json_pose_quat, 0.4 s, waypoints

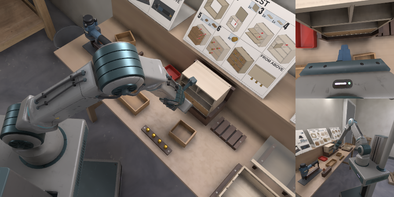R 298 -506 98, 34 -33 -88, -69 -72 0, 0. Base. Camera -240 -341 1030, 51 -2 -86, 4 -100 4
{"arm": {"position": [0.298, -0.506, 0.098], "rotation": [0.092, 0.899, -0.363, 0.229], "gripper": 0.000}, "base": [0.000, 0.000, 0.000]}

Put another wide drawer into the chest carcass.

{"arm": {"position": [0.305, -0.433, 0.108], "rotation": [0.067, 0.912, -0.368, 0.165], "gripper": 0.011}}
